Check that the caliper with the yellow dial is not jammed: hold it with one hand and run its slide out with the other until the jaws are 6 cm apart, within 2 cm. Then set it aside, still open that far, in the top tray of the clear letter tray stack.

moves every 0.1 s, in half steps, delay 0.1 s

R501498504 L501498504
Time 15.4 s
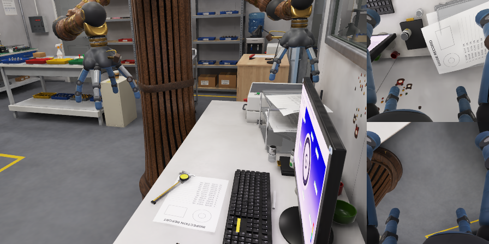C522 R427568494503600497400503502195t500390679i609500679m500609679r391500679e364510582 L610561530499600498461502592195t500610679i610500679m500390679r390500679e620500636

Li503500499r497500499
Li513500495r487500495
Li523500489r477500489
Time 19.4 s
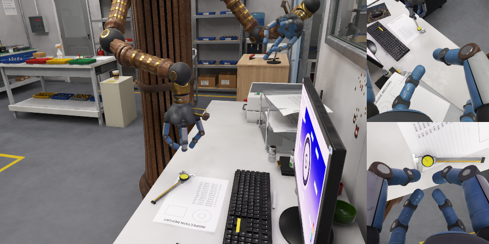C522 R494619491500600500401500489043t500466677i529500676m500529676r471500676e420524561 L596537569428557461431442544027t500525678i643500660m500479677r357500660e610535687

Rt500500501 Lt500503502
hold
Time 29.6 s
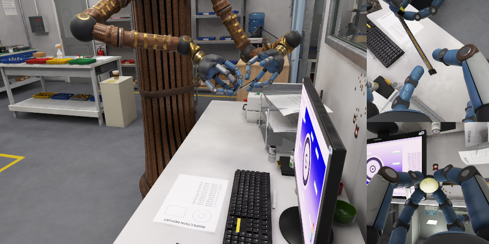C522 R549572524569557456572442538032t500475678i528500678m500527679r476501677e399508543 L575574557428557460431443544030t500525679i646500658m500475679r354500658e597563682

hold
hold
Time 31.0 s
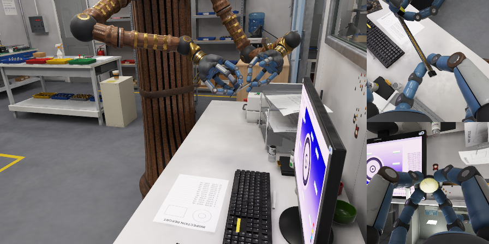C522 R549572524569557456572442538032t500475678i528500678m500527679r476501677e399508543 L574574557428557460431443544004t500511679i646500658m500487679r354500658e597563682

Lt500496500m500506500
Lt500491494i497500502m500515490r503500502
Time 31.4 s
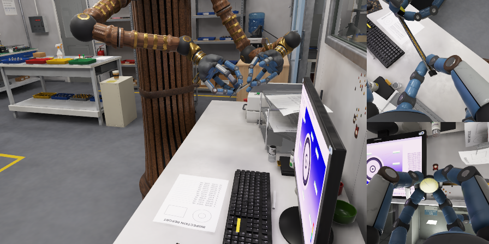C522 R549572524569557456572442539032t500476678i528500678m500528679r476501677e399508543 L574574557428557460431443544000t500508678i643500660m500491679r357500660e597563682

Lt500474480i492500506m500537469r508500506
Lt500474481i492500506m500537469r508500506
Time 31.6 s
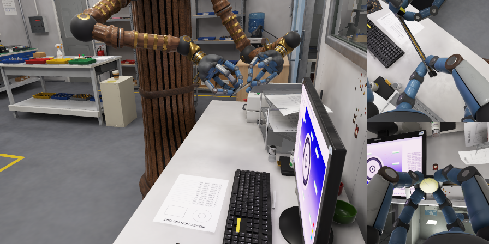C522 R549572524569557456572442538032t500476678i528501678m500528679r476501677e399508543 L574574557428557460431443544000t500507678i639500663m500491678r361500663e597563682

R502498506 Li492500505r508500505
R506498513 Lt500475482i492500505r508500505
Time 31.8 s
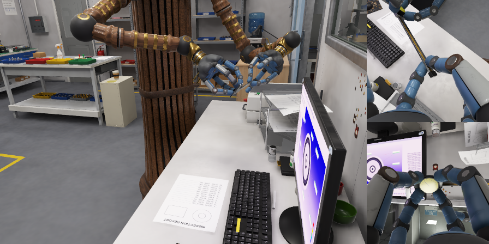C522 R549572524569557456572442538032t500475678i528500678m500527679r476501677e399508543 L574574557428557460431443544000t500507678i635500666m500491678r365500666e597563682

R511498522 Li492500505r508500505
R515498529 Li492500505r508500505
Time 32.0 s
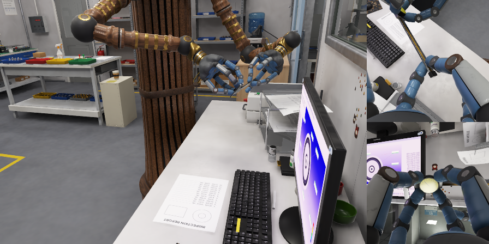C522 R550572526569557456572442538032t500475678i528500678m500527679r476501677e399509543 L574574557428557460430443544000t500507678i629500669m500491678r371500669e597563682

R518498534 Li492500504r508500504
R518498534e528510496 Li492500504r508500504
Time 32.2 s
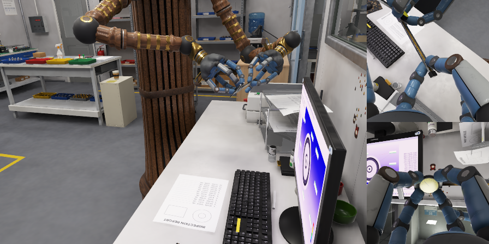C522 R551572529569557456572442538032t500475678i528501678m500527679r476501677e401511543 L574574557428557460430443544000t500507678i625500672m500491678r375500672e597563682

R518498532 Li493500504r507500504
R514498527
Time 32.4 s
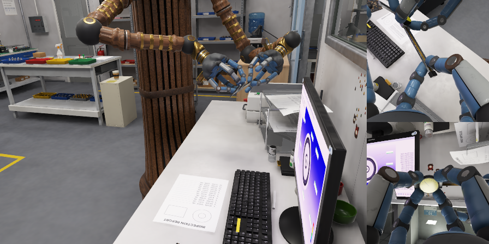C522 R554572532569557456572442538032t500475678i528501678m500527679r476500677e404512543 L574574557428557460431443544000t500507678i620500674m500491678r380500674e597563682

R510498520
R506496513
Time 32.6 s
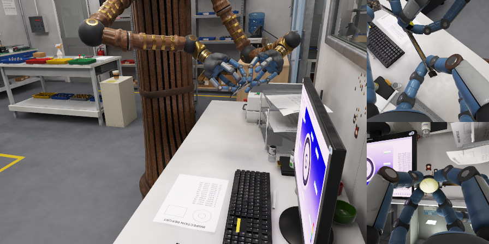C522 R555572535569557456572442538032t500475678i528501678m500527679r476500677e406513543 L574574557428557460431443544000t500507678i617500676m500491678r383500676e597563682

hold
hold
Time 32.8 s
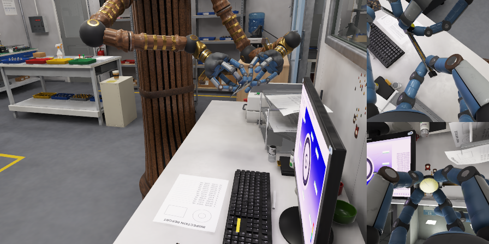C522 R556572536569557456572442538032t500475678i528501678m500527679r476501677e407514543 L574574557428557460431443544000t500507678i617500677m500491678r383500677e597563682

hold
Lt500487492m500521487
Lt500501500m500501500
R499498502 Lm500499500
Lt500501499m500499499
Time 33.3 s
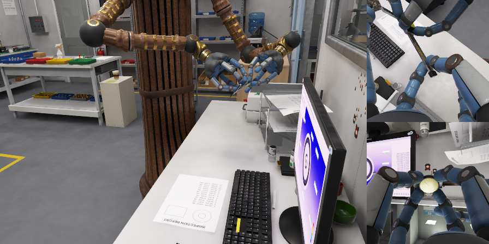C522 R556572535569557456572442538032t500475678i528500678m500527679r476501677e407514543 L574574557428557460431443544000t500508678i617500677m500490679r383500677e597563682

Rt501527483m501460473r533500479 Lt500501499m500498499
Lt500502499m500498499
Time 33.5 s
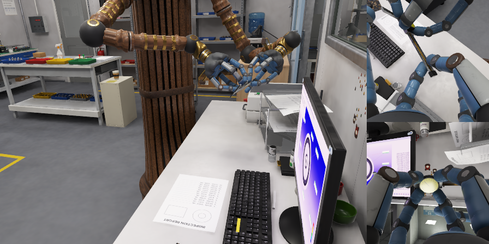C522 R556572536569557456572442538032t500475678i528500678m500527679r476501677e407514543 L574574557428557460431443544001t500510678i617500677m500489679r383500677e597563682

Lt500509500i512500494m500491500r488500494
Lt500514501i519500489m500487500r481500489
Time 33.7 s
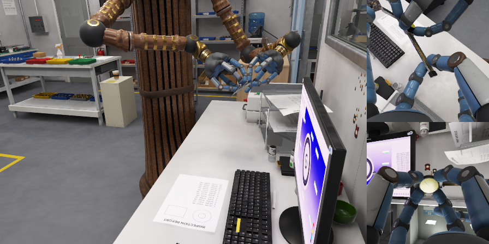C522 R556572536569557456572442538032t500475678i528501678m500528679r476501677e407514543 L574574557428557460431443544003t500511678i617500677m500488678r383500677e597563682

Li519500489r481500489
Li516500489m500493501r484500489
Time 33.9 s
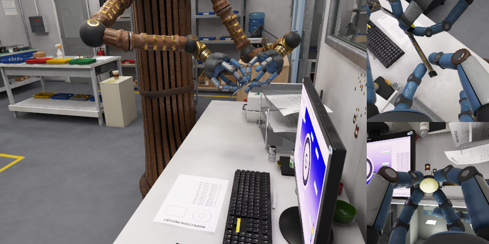C522 R556572536569557456572442538032t500475678i528501678m500528679r476501677e407514543 L574574557428557460431443544016t500518678i626500672m500482678r374500672e597563682

Li512500491r488500491
hold
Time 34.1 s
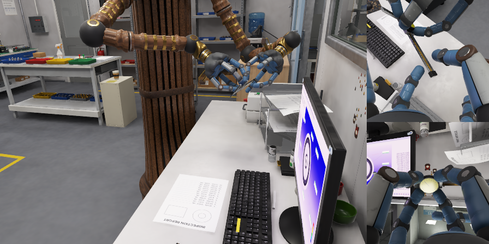C522 R556572536569557456572442538032t500475678i528501678m500528679r476501677e407514543 L574574557428557460431443544028t500524679i638500665m500476678r362500665e597563682

L504496507i504500496r496500496
L514488513i504500497r496500497e516492504
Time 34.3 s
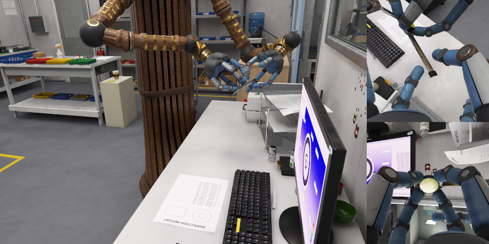C522 R556572536569557456572442538032t500475678i528501678m500528679r476501677e407514543 L574574557428557460431443544029t500524679i643500661m500475679r357500661e597563682

L531476526500496500500i504500496r496500496e517492514
L547466545500492500500i504500497r496500497e508498527
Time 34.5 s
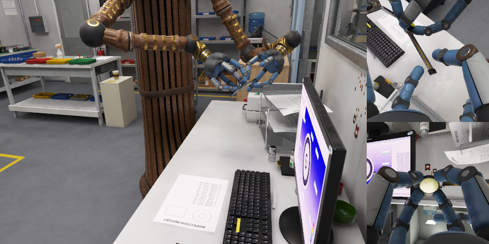C522 R556572536569557456572442538032t500475678i528501678m500528679r476501677e407514543 L576573558428557460430443543029t500525679i643500661m500475679r357500661e598562683

R502496506 L559464560500488500500e500504535
R509492510 L564464567500486500500e495506539
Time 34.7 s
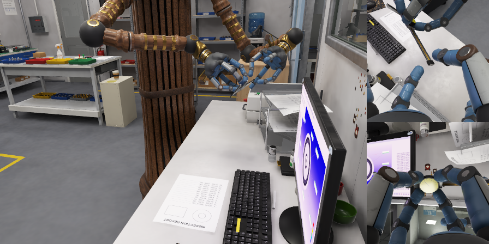C522 R556572535569557456572442538032t500475678i528501678m500527679r476501677e407514543 L583569564430557457428443540029t500525679i647500657m500475679r353500657e598563689

R524488518 L562466569500488500500i499500501r501500501e495504539
R539484526500498500500 L561468572502488499500e498502536
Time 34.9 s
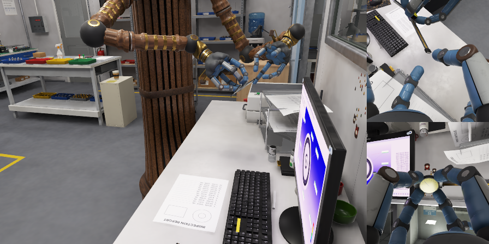C522 R558571537569557456572442538032t500475678i528501678m500527679r476501677e410515542 L590565571433557452426443536029t500525679i646500658m500475679r354500658e596564694

R558484535500494500500 L561472574502490501500e500500535
R574488545500488500500 L563472573501490502500e504498534
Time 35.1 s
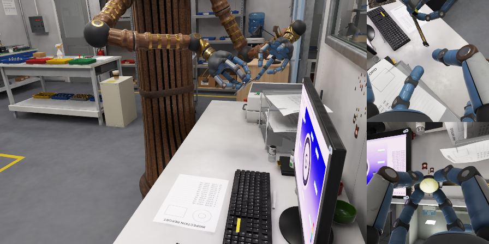C522 R561570539570557457572442539032t500475678i528501678m500528679r476501677e413515542 L596562577435557450424443533029t500525679i646500658m500475679r354500658e595565696

R584494550500484500500t501527483i461500474 L563472573500490500500e509494537
R586500552499482498500 L560472574502492499500e525482551
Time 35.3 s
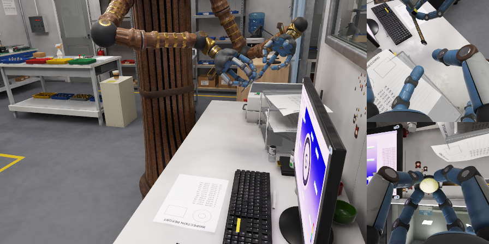C522 R570569544571558460570442542032t500476678i528501678m500528679r476501677e421515540 L603559585437557447423443530029t500525679i646500658m500475679r354500658e595565700

R584504550501480504500 L560472576502492501500e528478552
R577508548506482515500 L560472576501490502500e519484542
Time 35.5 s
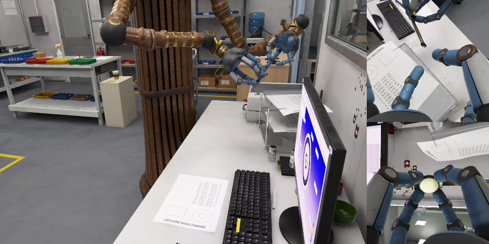C522 R580569549574558465567442546032t500475678i528500678m500527679r476501677e431514539 L610556593439557445422443527029t500525679i646500658m500475679r354500658e596564706

R566508539509486522500 L558472575500492500500e515486537
R553508532510488528500 L558472575502492499500e518484534
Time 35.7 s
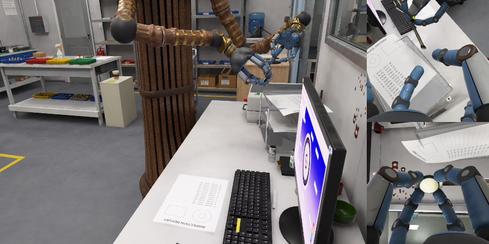C522 R589571555573562471567445550032t500475678i528500678m500527679r476501677e442510537 L617553601442557442421443523029t500525679i646500658m500475679r354500658e597562711

R545508526512488532500t501527483 L559472572502492499500e520480534
R545508524512490534500t501527483 L557472573500494500500e523478535
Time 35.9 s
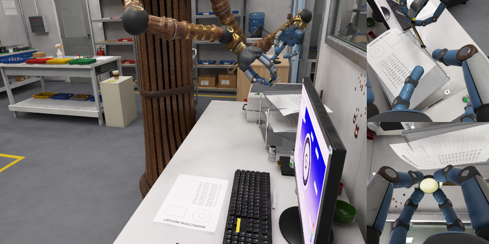C522 R596573559567571477570450551032t500475678i528500678m500527679r476501677e454502535 L624550610444557440420443520029t500525679i646500658m500475679r354500658e599561715

R543510525510490535500t501527483 L554474570
R541514525508490535500t501527483 L548478563500498500500
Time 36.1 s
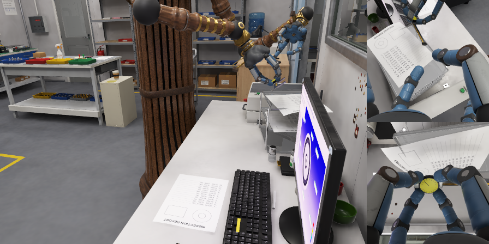C522 R601575561558580483574458552032t500475678i528500678m500527679r476501677e466493535 L631547618445557439420443518029t500525679i646500658m500475679r354500658e600559720

R540514524508490535500t501527483 L537482547
R540516522508490535500t501527483 L522486531
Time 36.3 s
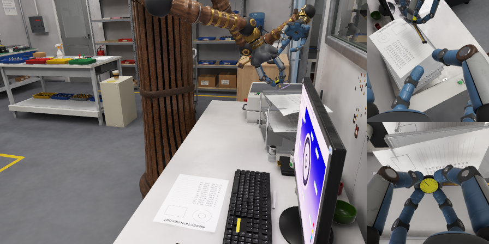C522 R607578565544589489578468554032t500475678i528500678m500527679r476501677e484485540 L639545626446557438420443517029t500524679i646500658m500475679r354500658e603556724

R537520520508490535500t501527483 L509492516
R535522519506490536500t501527483
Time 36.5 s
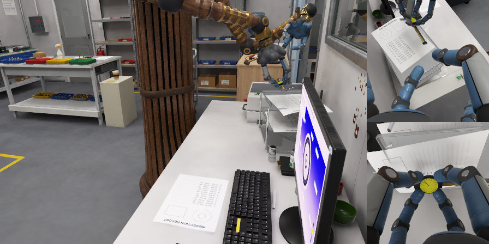C522 R611580568531595494580477556032t500475678i528500678m500527679r476501677e495485546 L641543629446557438420443517029t500524679i646500658m500475679r354500658e604555725

R533524519506494534500t501527483
R531528520505496532500t501527483
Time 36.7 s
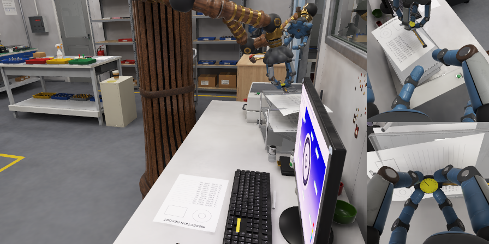C522 R614582569521598497580485558032t500475678i528500678m500527679r476501677e500485550 L641543629446557438420443517029t500525679i646500658m500475679r354500658e604555725

R525532520502496527500t501527484r533500480e592522594
R524538518501498516500t501527484e574524587 L496496501
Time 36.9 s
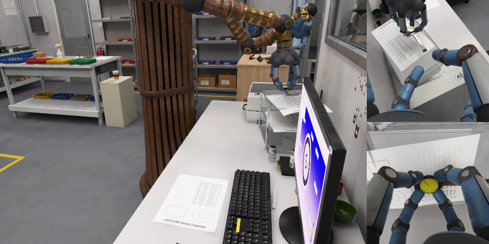C522 R619587572505600500580495560032t500476678i528500678m500528679r476501677e516488564 L641544629446557438420443517029t500525679i646500658m500475679r354500658e604555725

R519542515500500506500t501527483e552528570
R509532508t501527483
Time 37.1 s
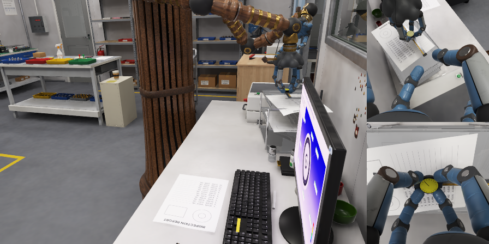C522 R621591573501600501580499560032t500476678i528500678m500528679r475501677e519490569 L641543629446557438420443517029t500525679i646500658m500475679r354500658e604555725

R501516502498502499500t501527483
R496506501t501527483
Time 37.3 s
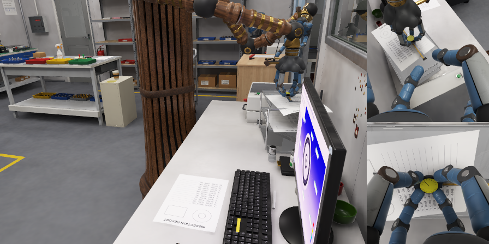C522 R623595574499600501580500560032t500475678i528500678m500528679r475501677e522493574 L641543629446557438420443517029t500525679i646500658m500475679r354500658e604555724

Rt501527483 L496498501
Rt501527483
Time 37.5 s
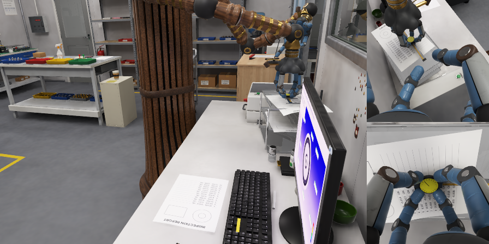C522 R622596574500600501580500559032t500476678i528500678m500528679r475501677e522493574 L641543629446557438420443517029t500525679i646500658m500475679r354500658e604555724

Rt501527483i461501474
Rt501527483
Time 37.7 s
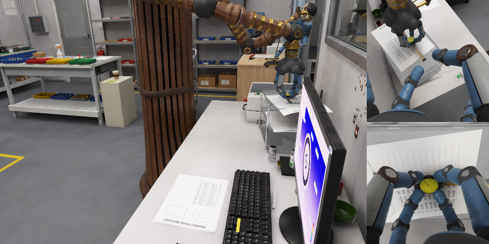C522 R622596574500600500580500560032t500476678i528500678m500528679r475501677e522493574 L641543629446557438420443517029t500525679i646500658m500475679r354500658e604555724

Rt501527483
Rt501527483
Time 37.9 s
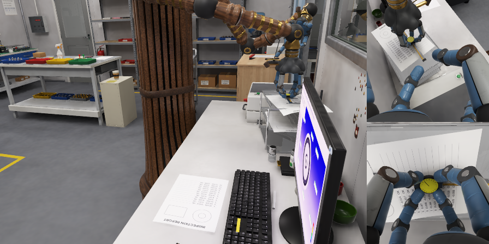C522 R623596575500600500580500560032t500476678i528500678m500528679r475501677e522493574 L641543629446557438420443517029t500525679i646500658m500475679r354500658e604555724

Rt501527483 L494498500
Rt501527483
Rt501527484
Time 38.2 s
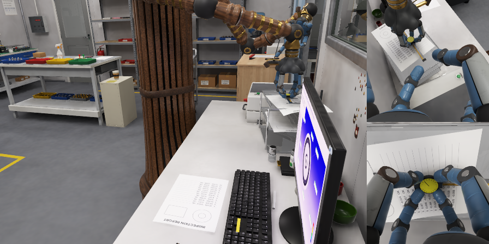C522 R623596574500600500580500560032t500476678i528500678m500528679r475501677e522493574 L641543629446557438420443517029t500525679i646500658m500475679r354500658e604555724

Rt501527484
Rt501527483
R496500501t501527483
R496504501t501527484
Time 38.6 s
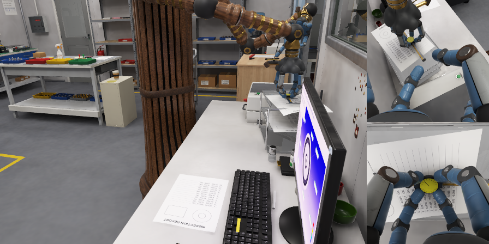C522 R623596574500600500580500560032t500476678i528500678m500528679r475501678e522493574 L641543629446557438420443517029t500525679i646500658m500475679r354500658e604555724

R494506502t501527484
R494506502t501527484
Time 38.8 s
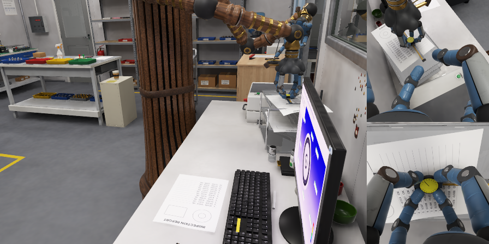C522 R623597574500600500580500559032t500476678i528500678m500528679r475501678e523493574 L641543629446557438420443517029t500525679i646500658m500475679r354500658e604555724

R496508501t501527484
R496508501t501527484
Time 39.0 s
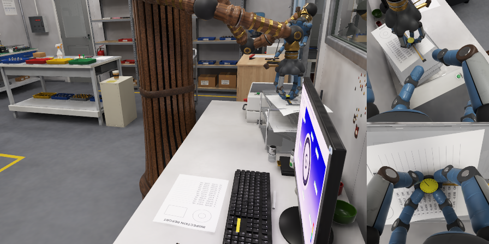C522 R622598574500600500580500560032t500476678i528500678m500528679r475501677e523495575 L641543629446557438420443517029t500525679i646500658m500475679r354500658e604555724

R496508501t501527484i461500474m501459473
R494508502t501527484
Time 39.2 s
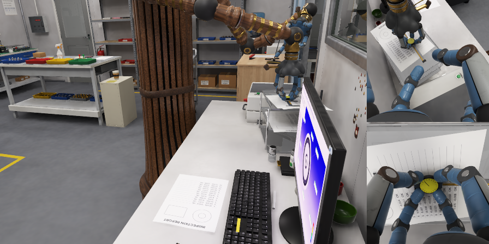C522 R623599574500600500580500560032t500475678i528500678m500527679r476501677e523495575 L641543629446557438420443517029t500525679i646500658m500475679r354500658e604555724

R496496501t501527484
Rt501527484
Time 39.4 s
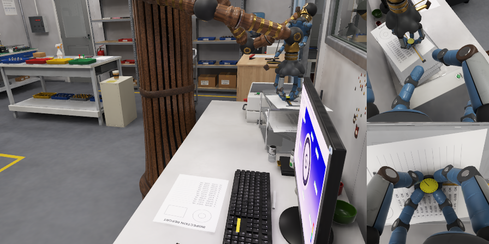C522 R623599574500600500580500560032t500475678i528500678m500527679r476501677e523495575 L641543629446557438420443517029t500525679i646500658m500475679r354500658e604555724

R496498501t501527484
Rt501527484
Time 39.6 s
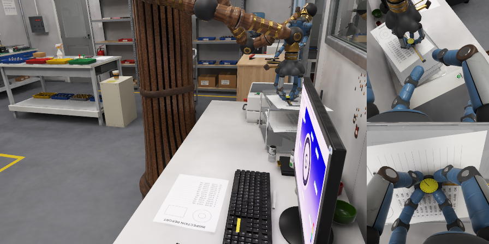C522 R623599574500600500580500560032t500475678i528500678m500527679r476501677e523495576 L641544629446557438420443517029t500525679i646500658m500475679r354500658e604555724

Rt501527484
Rt501527484
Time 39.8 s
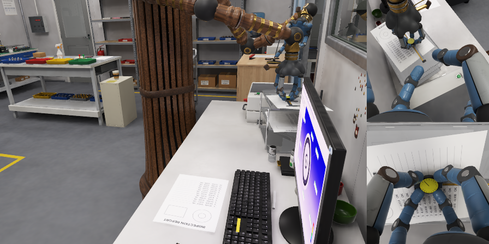C522 R623599574500600500580500559032t500475679i528500678m500527679r476501677e523495575 L641544629446557438420443517029t500525679i646500658m500475679r354500658e604555724

Rt501527484
Rt501527484
